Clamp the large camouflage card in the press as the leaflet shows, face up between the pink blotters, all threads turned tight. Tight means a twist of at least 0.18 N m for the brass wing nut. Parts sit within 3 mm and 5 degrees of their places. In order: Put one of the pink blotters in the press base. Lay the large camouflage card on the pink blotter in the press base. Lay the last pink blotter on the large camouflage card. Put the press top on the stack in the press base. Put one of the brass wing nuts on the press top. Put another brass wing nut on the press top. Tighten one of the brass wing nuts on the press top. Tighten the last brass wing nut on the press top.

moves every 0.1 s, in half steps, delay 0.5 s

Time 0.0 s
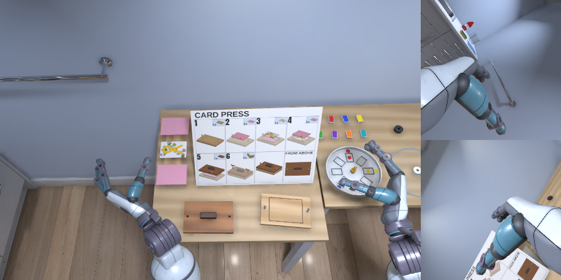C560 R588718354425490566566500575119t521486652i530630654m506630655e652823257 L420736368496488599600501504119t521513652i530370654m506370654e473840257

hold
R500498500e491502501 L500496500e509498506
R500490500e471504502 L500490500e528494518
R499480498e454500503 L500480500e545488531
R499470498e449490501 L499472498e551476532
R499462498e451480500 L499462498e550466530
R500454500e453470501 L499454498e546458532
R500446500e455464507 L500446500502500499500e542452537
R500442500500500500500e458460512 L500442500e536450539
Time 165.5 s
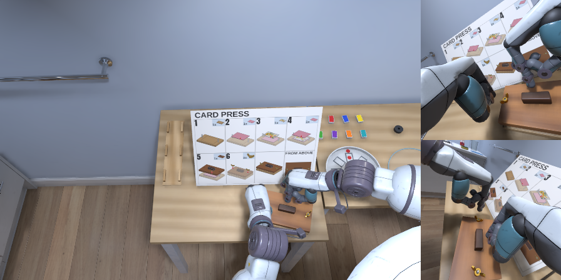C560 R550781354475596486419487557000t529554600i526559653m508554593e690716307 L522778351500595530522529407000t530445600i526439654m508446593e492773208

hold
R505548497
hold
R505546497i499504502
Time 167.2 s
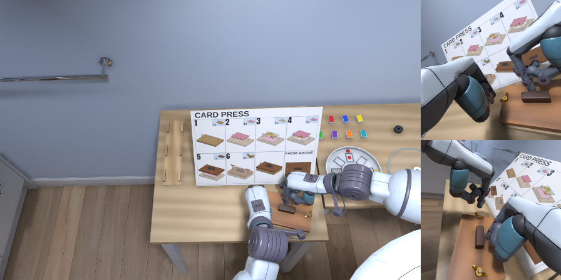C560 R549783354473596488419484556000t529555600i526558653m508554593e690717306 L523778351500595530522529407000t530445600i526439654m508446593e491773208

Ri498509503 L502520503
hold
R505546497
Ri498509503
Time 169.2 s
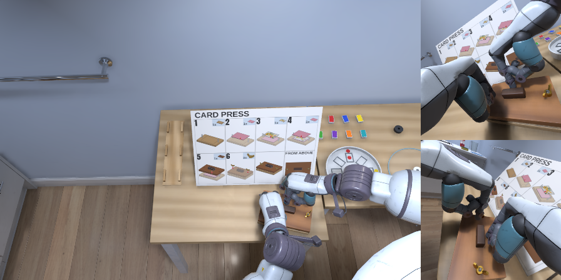C560 R549784354473596488419484556000t529553600i526558653m508554593e690717306 L533781347500595530522530407000t530445600i526439654m508446593e483773210

L499510506
L499510503
Ri497515504 L499510503
L499502506
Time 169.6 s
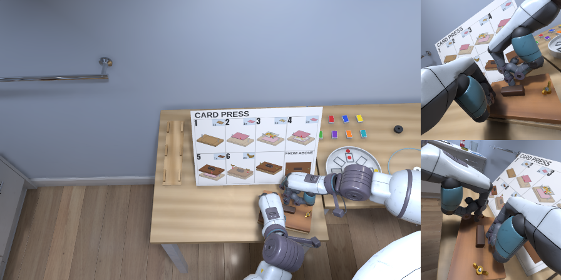C560 R549783354473596488419484556000t529554600i526559653m508554593e690717306 L533783347501595530523529407000t530445600i526439654m508446593e483773209

L499502506i500502499
Ri498513503
Ri498512503 Li500501500
Ri497514504 Li500499501
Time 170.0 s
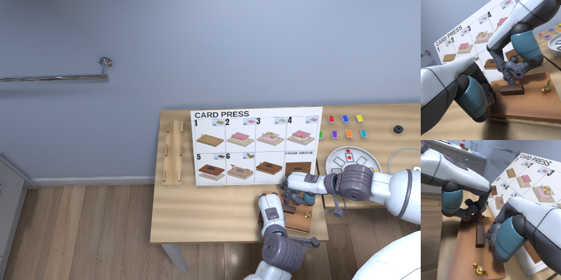C560 R549783354473596488419484556000t529554600i526559653m508554593e690717306 L533784347501595531523530407000t530445600i526439654m508446593e483772209

Ri497513504
Ri497515504 Li500501500
Ri497514504 L500496504498500501500e492500510
L499490506i500502499e481500519
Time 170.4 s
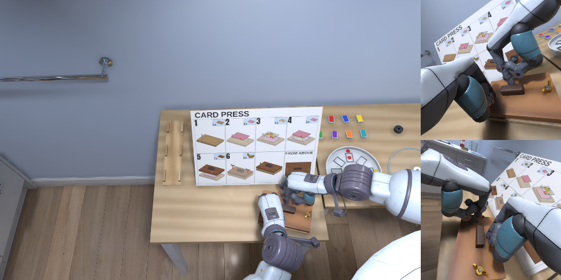C560 R549783354473596488419484556000t529555600i526559653m508554593e690717306 L532784347501595530523529407000t530445600i526440653m508446593e483773209

L489490502e475500513
Ri498512503 L482496497i500499500e476498499
Ri498512503 L476502499i500500501
Ri498511503 L474500504i500499501
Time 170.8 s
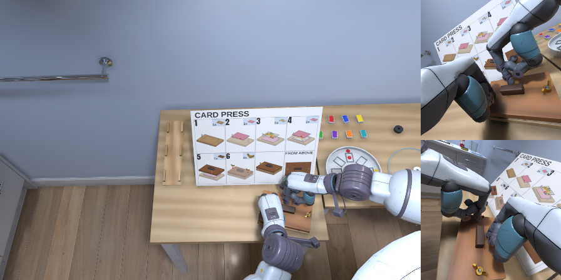C560 R549783354473596488419484556000t529555600i526559653m508554593e690717306 L533784347501595530523529407000t530445600i526439654m508446593e483773210

Ri498512503 L474504512
Ri498512503 L477504519
R505548497i498509503 L484504527i500499500
Ri498507503 L490504530i499499500
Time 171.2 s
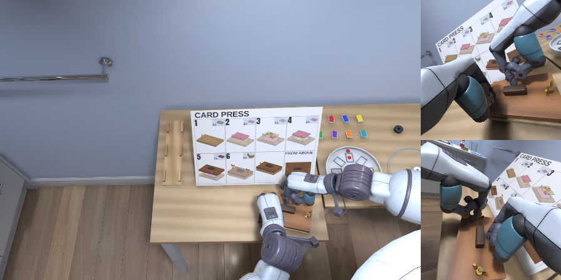C560 R549783354473596488419484556000t529555600i526559653m508554593e690717306 L530782346500595530522529407000t530445600i526441653m508446593e478772210

Ri499505503 L497504533i499495502
Ri499505502 L504504533
Ri499503501 L515502528i499494502
Ri499502501 L523504521i499497501
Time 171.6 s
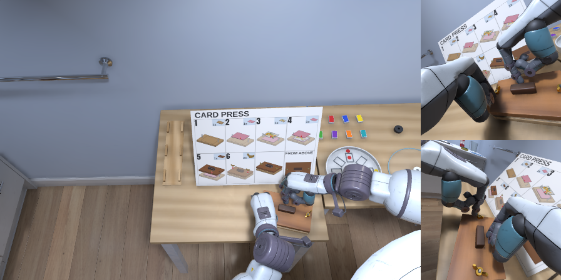C560 R549783354473596488419484556000t529555600i526560652m508554593e690717306 L526782348501595530522529407000t530445600i527443653m508446593e475772212

L527502513e508504521
Ri499502501 L529502505e498502520
Ri499505501 L528502496e499500510
Ri499506501 L524504490
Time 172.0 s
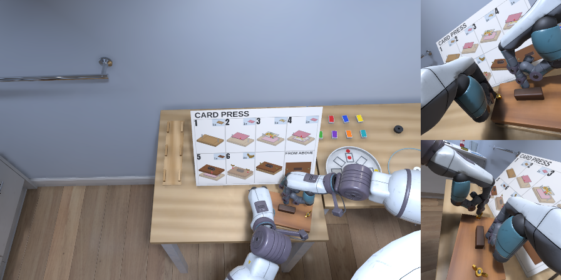C560 R549783355473596488419484556000t529555600i526557652m508554593e690717306 L525782353500595530522529407000t530445600i526440654m508446593e476773217

R508548495i499505501 L519504481i500503499
Ri499505501 L511504476
Ri499505501 L501502476i501504499
Ri499506501 L493502478
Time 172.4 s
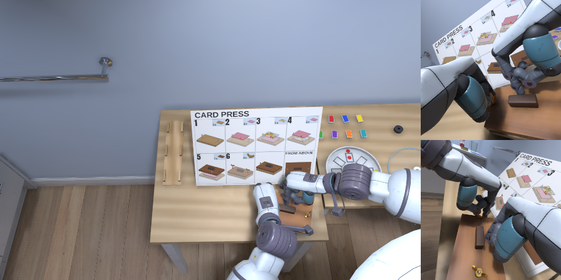C560 R549783355473596488419484556000t529554600i526556652m508554593e690717306 L530782354500595530523529407000t530445600i525437655m508446593e478773220

L485502484i501504499
L478504488i500504499
L473502495i500504499
Ri499507502 L472504501i500504499
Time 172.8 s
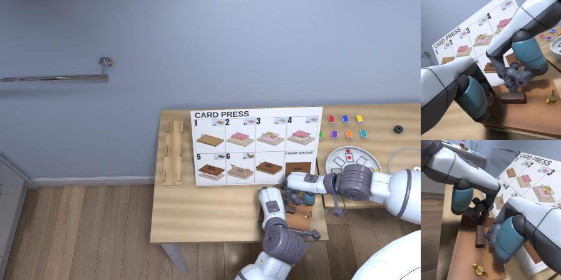C560 R549784354473596488419484556000t529553600i526557653m508554593e690717306 L533783350500595530523529407000t530445600i525437655m508446593e479773216

Rt500502500 L471504511e474496507
L474504519
L482502528
Ri498508502 L489502531i499500500
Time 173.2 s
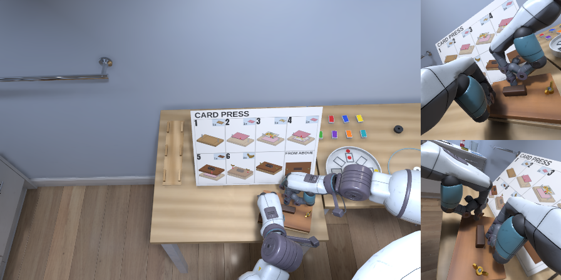C560 R549784354473596488419484556000t529553600i526557653m508554593e690717306 L530783346501595530522529407000t530445600i526440654m508446593e475772212

L497504533
L506504532i499498501
R505548497 L515504528
Rt500501500i498509502 L522502524
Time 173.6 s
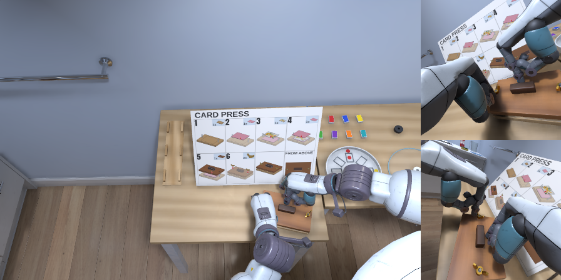C560 R549784354473596488419484556000t529553601i526557653m508554593e690717306 L526783347501595530522529407000t530446600i526443653m508446593e471771214

L527504516i499498500
L529504508
L528504496
Ri498510503 L526502488i499499500
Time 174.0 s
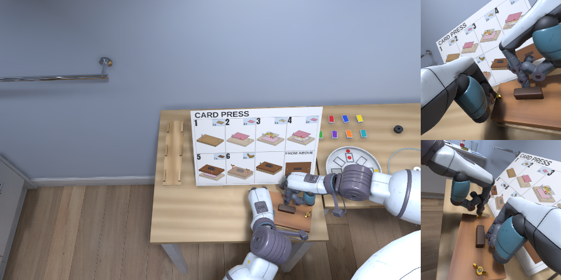C560 R549784354473596488419484556000t529553601i526557653m508554593e690717306 L525783353500595530522529407000t530446600i526442653m508446593e473772218

L520502483e506498487
L512504478
Ri498510503 L502504477
Ri498511503 L495504477
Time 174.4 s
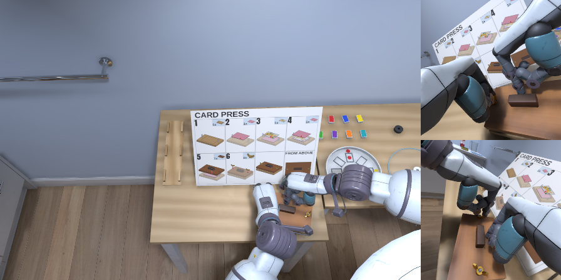C560 R549784354473596488419484556000t529552601i526557653m508554593e690717306 L530783355500595530523529407000t530446600i526440654m508446593e477774220

R505550497 L486502481
Rt500501500i498511503 L479502485
Ri498512503 L475502494
L472502504
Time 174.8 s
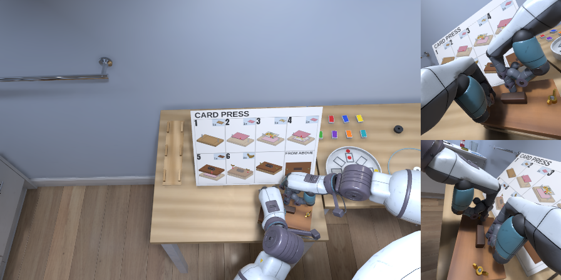C560 R549784354473596488419484556000t529553601i526557653m508554593e690717306 L533783350500595530523529407000t530446600i526439654m508446593e478773216

Rt501502499 L472504513i499498501
L474504519
Ri497513504 L481504526i499498500
Rt500502499 L487504532
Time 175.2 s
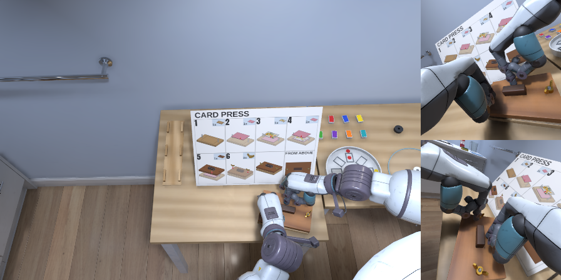C560 R549784354473596488419484556000t529553601i526558653m508554593e690717306 L531783346501595530522529407000t530446600i526440654m508446593e475772212

L495504534e498504530
L504504533i498493503
Ri497514504 L514504529i498492503
L522502524
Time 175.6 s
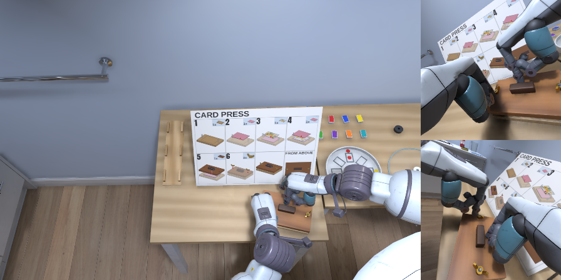C560 R549784354473596488419484556000t530553600i526558653m508554593e690717306 L526783347501595530522529407000t530446600i526442653m508446593e472771213

Ri497514504 L527502516i499500500
L529502508i500501500
L528504499i500502499
L525504491i500503499
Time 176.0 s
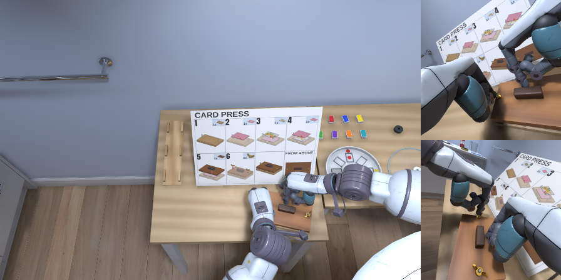C560 R549783355473596488419484556000t530555600i526558653m508554593e690717306 L525783352500595530522529407000t530445600i526440654m508446593e472772218

L518504484i500502499
Ri497514504 L511502479i500503499
L502502477
L493502478e503496467
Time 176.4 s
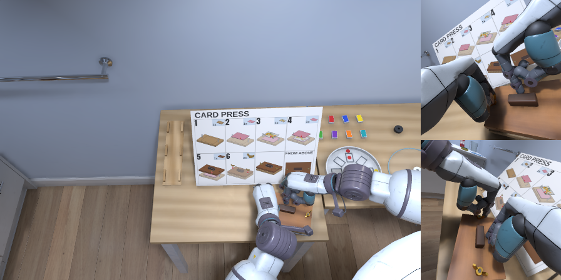C560 R549783354473596488419484556000t530555600i526558653m508554593e690717306 L530783354500595530523529407000t530445600i525437655m508446593e477773220

L486504481i501504499e500496467
Ri497514504 L480504487i501505499e490494473
Ri497515504 L473504495i501505498
L471502502i500505498
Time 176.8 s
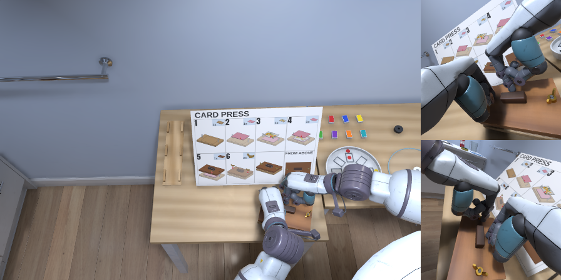C560 R549783354473596488419484556000t530555600i526558653m508554593e690717306 L533783350500595530523529407000t530445600i525436655m508446593e479773216

Ri497512503 L473504510498500501500i500503499
R505550497 L476504518
Ri498512503 L481504526i500499500
Ri497514504 L488504529
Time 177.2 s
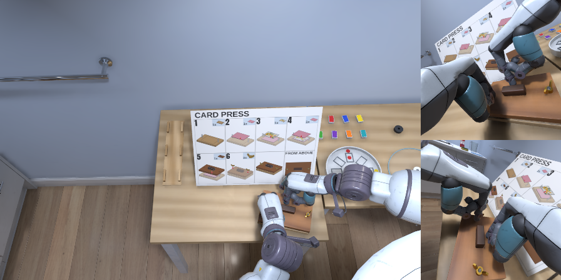C560 R549783354473596488419484556000t530555600i526559653m508554593e690717306 L531783346500595530522529407000t530445600i526440654m508446593e477772211

L496502531i499497501
L504504533
Ri498512503 L506504525i498493503
L505504516i499494502
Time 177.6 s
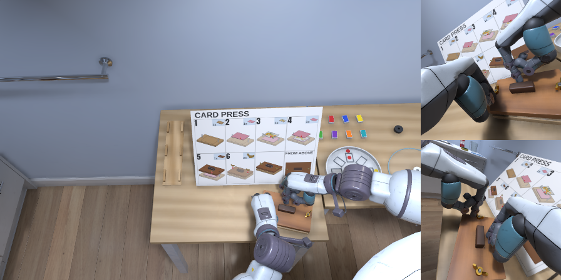C560 R549783354473596488419484556000t530555600i526559653m508554593e690717306 L526783347500595530522529407000t530446600i527444652m508446593e474772212

Li499495501
Ri497513504 Li499497501
Ri498511504 Li499495501
L506502506i499496501
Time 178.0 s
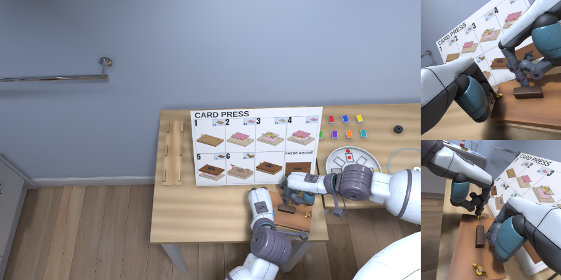C560 R549783354473596488419484556000t530555600i526559653m508554593e690717306 L525783352500595530522529407000t530445600i527446651m508446593e475772216

Ri498509502 L515504512i499497501
Ri499507502 L524504516
Ri499506502 L529502512i501507498
L530502502i501510497e516504507
